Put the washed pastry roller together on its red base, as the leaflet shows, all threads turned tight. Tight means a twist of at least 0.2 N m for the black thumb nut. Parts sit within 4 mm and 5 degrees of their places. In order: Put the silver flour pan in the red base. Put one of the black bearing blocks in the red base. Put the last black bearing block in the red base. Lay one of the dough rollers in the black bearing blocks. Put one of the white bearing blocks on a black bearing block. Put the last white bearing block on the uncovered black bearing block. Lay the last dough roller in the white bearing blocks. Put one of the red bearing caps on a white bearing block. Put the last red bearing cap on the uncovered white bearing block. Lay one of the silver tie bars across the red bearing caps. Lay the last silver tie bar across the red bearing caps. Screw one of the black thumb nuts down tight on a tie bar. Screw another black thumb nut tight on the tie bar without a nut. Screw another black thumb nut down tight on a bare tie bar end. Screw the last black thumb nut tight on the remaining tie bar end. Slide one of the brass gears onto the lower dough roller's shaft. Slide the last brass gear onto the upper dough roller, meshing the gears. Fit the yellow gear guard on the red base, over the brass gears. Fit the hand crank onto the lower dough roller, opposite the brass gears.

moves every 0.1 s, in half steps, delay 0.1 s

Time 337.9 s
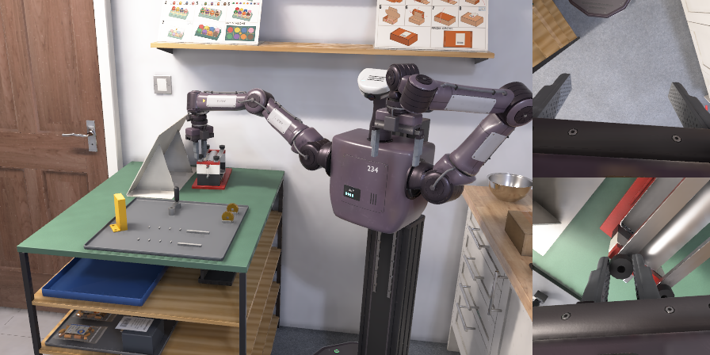C520 R428664774500600500574500567025e492595725 L584604582500600500574500433110e659566585

R504502501500580500500
R504502501500598500500e496508501
R504502499500602500500e503498501
R504502499500602500500e498502501
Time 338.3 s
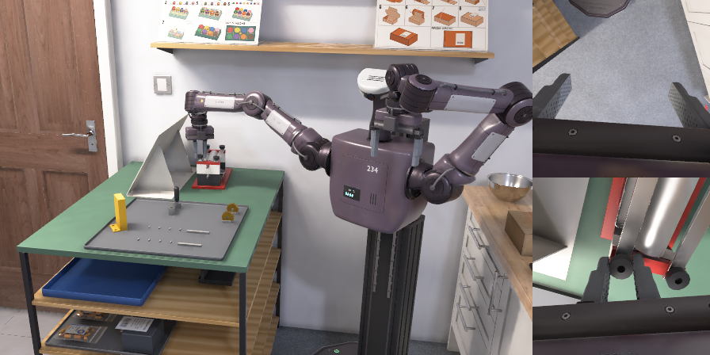C520 R428664774500600500597500523025e491597725 L584604582500600500574500433110e659566585

R504502499500602500500e498502501
R504502499500602500500e500500500
R504502499500602500500e500502500
R504502499500602500500e500502500
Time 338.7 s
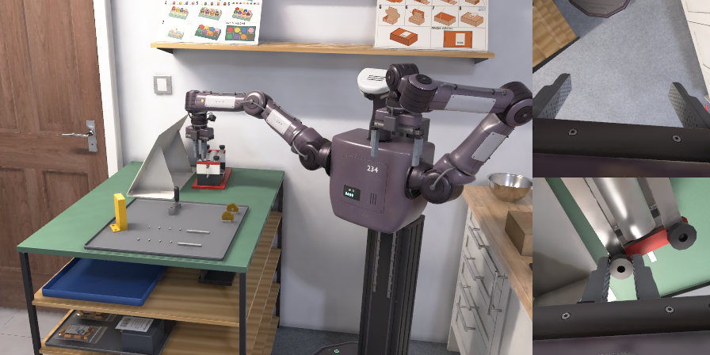C520 R428664774500600500585500448025e491597725 L584604582500600500574500433110e659566585

R506502498500602500500e498502501
R506502498500602500500e501502502
R506502498500602500500e501502502
R506502498500602500500e498504501
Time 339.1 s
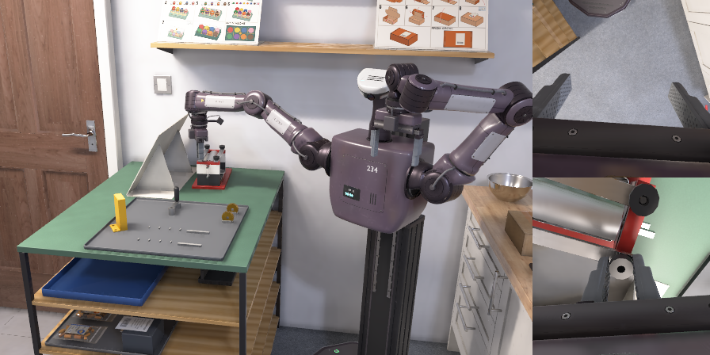C520 R428664774500600500524500403025e491597725 L584604582500600500574500433110e659566585

R506502498500602500500e501500502
R504502499500602500500e500500500
R504502499500602500500e498504501
R504502499500602500500e498506501
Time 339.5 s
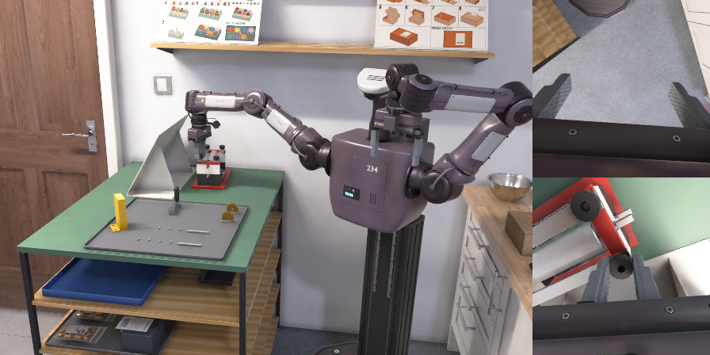C520 R428664774500600500449500414025e491596725 L584604582500600500574500433110e660566585

R503502497500602500500
R503502497500602500500e485524499
R503502497500596500500
R503502497500558500500
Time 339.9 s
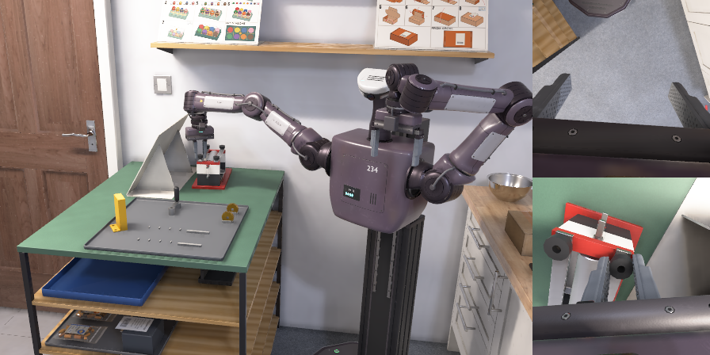C520 R428664774500600500403500474025e489599725 L584604582500600500574500433110e659566585

R503502497500520500500
hold
hold
R503502497498500501517
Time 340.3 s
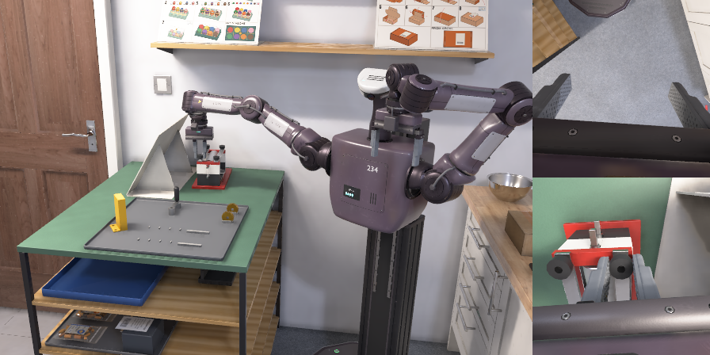C520 R428664774500600500400500500025e488601724 L584604582500600500574500433110e659566585

hold
R503502497500500500500
hold
hold
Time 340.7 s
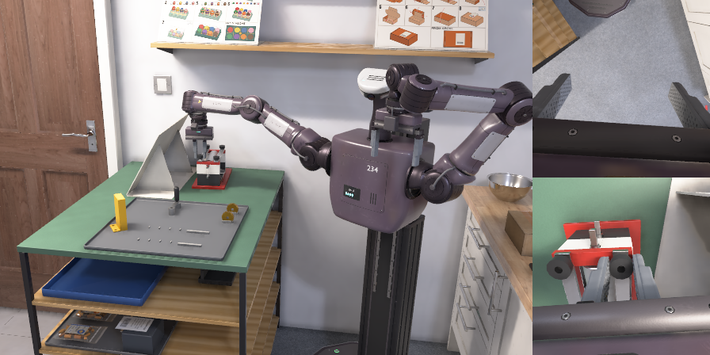C520 R428665774500600500400500500030e488601724 L584604582500600500574500433110e659566585

hold
R504498501
hold
R504498501500476500500
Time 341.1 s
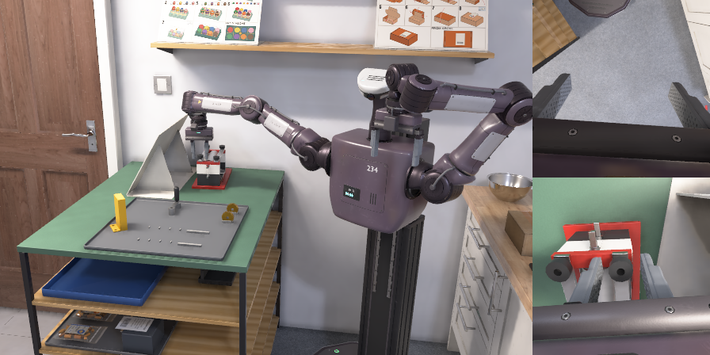C520 R428665774500600500400500500042e488601724 L584604582500600500574500433110e659566585

R504498501500434500500
R504496501500408500500
R504498499500400500500
R504498499501400502500
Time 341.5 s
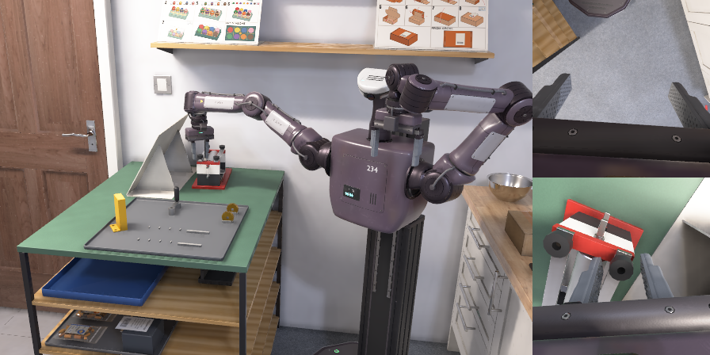C520 R428665774500600500414500450042e490598725 L584604582500600500574500433110e659566585

R503498501501400502500
R503498501500398500500
R504498499500400500500
R502498499500400500500e514474491
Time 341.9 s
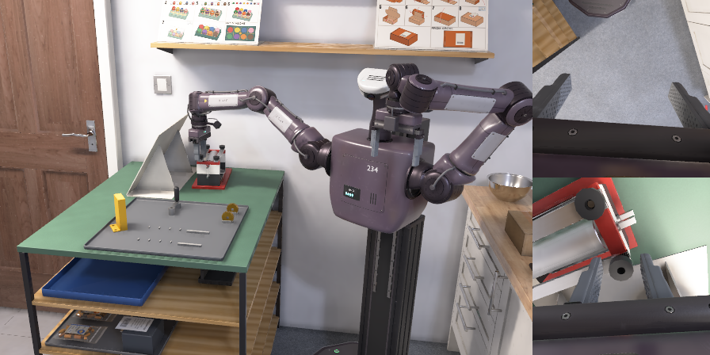C520 R428665774500600500475500403042e493593725 L584604582500600500574500433110e659566585

R503498501500400500500
R504496501500400500500
R502496499501400502500
R502498499501400502500
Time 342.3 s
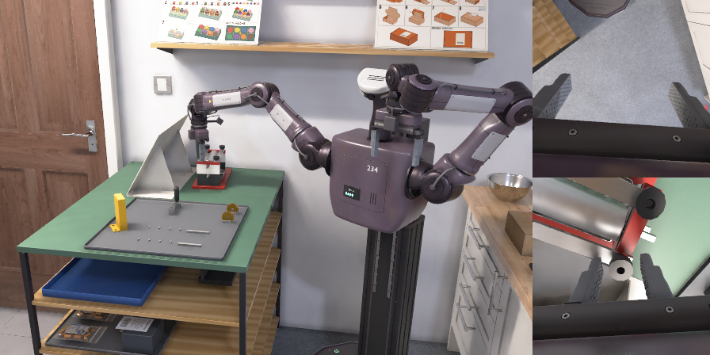C520 R428665774500600500550500414042e496587723 L584604582500600500574500433110e659566585

R503498501500398500500
R504498501500398500500
R502498499501400502500
R502498499501400502500
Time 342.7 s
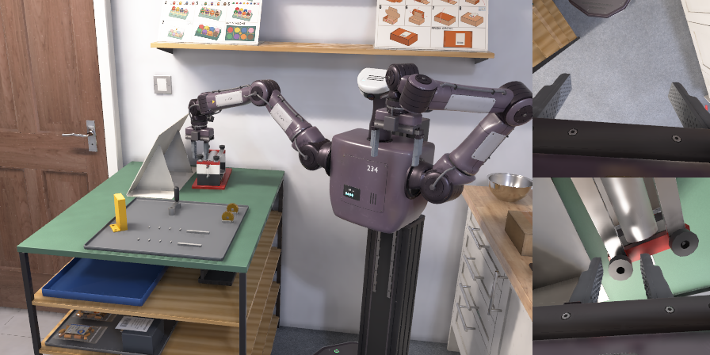C520 R428665774500600500599500484042e497585720 L584604582500600500574500433110e659566585

R504498501500400500500
R503498501500400500500
R503498501498400501500
R503498501498422501500
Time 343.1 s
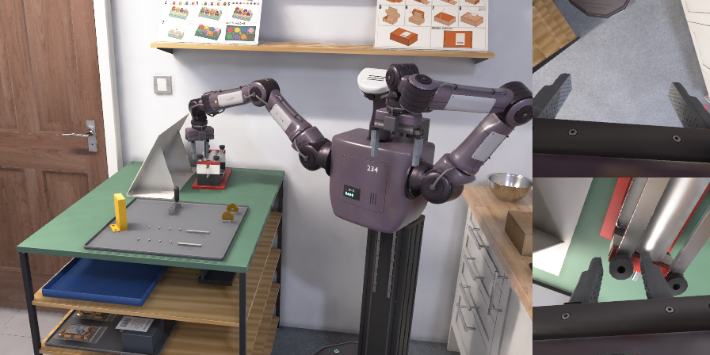C520 R428665774500600500586500550042e496584719 L584604582500600500574500433110e659566585

R502498499500464500500
hold
hold
R504498501501502502460
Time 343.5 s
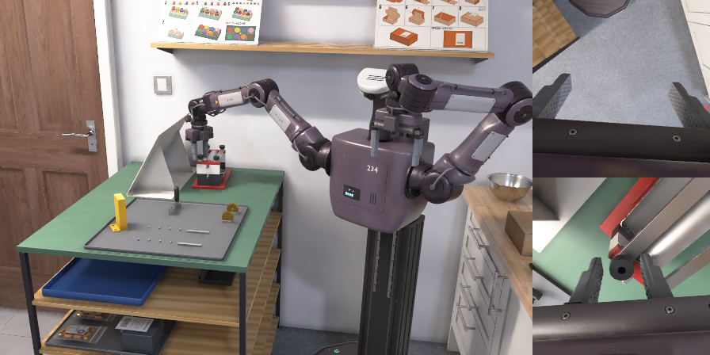C520 R428665774500600500570500571042e495585719 L584604582500600500574500433110e659566585

R504498501501502502460
R503498501500500500460
R502498499500500500465
hold
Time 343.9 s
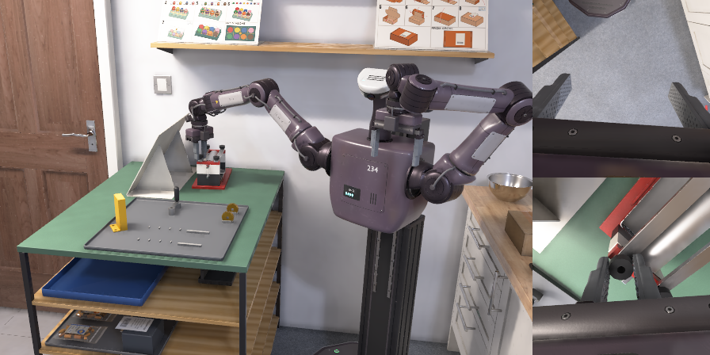C520 R428665774500600500571500571025e495585719 L584604582500600500574500433110e659566585

hold
R502498499500524500500
R503498501500564500500
R503498501498592501500
